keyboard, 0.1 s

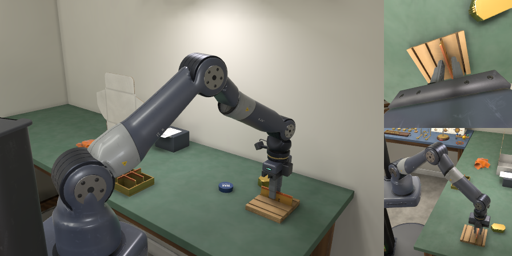R 269 551 975, 1 100 1, 64 -1 76, 20. Base. Camera 1412, 0 32 95, 100 0 0

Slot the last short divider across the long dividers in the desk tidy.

> x20
